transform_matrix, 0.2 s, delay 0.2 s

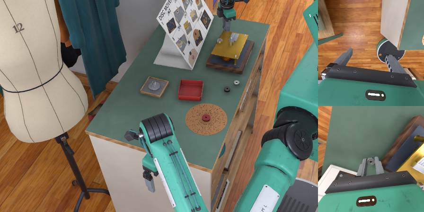R 637 -454 44, -1 0 -100, -77 64 1, 24. L 348 488 224, 0 0 -100, 0 -100 0, 110. Base. Camera -75 965 1209, 44 -52 -73, -82 -57 -9
right matrix: -0.639 -0.769 -0.012 0.637 -0.769 0.639 0.003 -0.454 0.005 0.011 -1.000 0.044; gripper: 0.024
left matrix: 1.000 0.000 -0.002 0.348 0.000 -1.000 -0.001 0.488 -0.002 0.001 -1.000 0.224; gripper: 0.110
base: 0.000 0.000 0.000

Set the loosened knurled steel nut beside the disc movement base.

right matrix: -0.726 -0.688 -0.008 0.642 -0.688 0.726 0.002 -0.456 0.005 0.007 -1.000 0.013; gripper: 0.000
left matrix: 1.000 -0.001 -0.001 0.348 -0.001 -1.000 -0.001 0.488 -0.001 0.001 -1.000 0.224
